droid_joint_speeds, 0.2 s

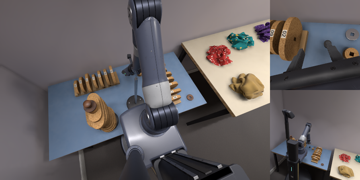R joints 4 55 113 -34 -28 9, 508 30 149, 57 22 -79, 38 -93 1, 60. Torso joints 573. Base. Camera -1 134 876, 40 -14 -91, -33 -94 0

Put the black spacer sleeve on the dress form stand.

[0.53, 0.75, -0.47, -0.65, -0.63, -0.15, 0.46, 0.000, 0.000, 0.000, 0.00]
